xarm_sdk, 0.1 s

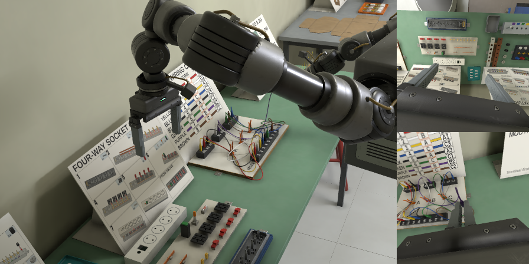R 617 -419 161, 74 21 -64, 27 -96 0, 7. L 450 470 429, 0 0 -100, 0 100 0, 110. Base. Camera -252 1170 998, 56 -67 -49, -78 -62 -5
right.set_servo_cartesian([616.6, -418.8, 161.1, -179.8, -50.0, 15.5])
right.set_gripper_position(58)
left.set_servo_cartesian([450.2, 469.9, 429.2, 180.0, 0.0, -180.0])
left.set_gripper_position(850)
base.move(0.0, 0.0, 0.0)

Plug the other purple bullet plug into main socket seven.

right.set_servo_cartesian([610.2, -369.3, 149.0, -179.8, -49.9, 12.5])
right.set_gripper_position(0)
left.set_servo_cartesian([450.0, 470.3, 429.1, 180.0, 0.0, -180.0])
